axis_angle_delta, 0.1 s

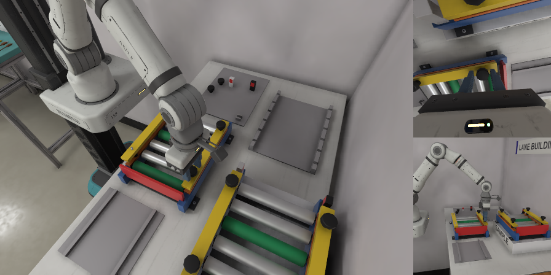R 589 -139 977, 0 0 -100, -4 -100 0, 38. Base. Camera 797 -386 1501, -34 53 -78, 86 51 -3

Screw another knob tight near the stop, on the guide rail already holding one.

position: 0.0 -0.1 0.0; rotation: 0.00 0.00 1.00 11.5
base: 0.0 0.0 0.0
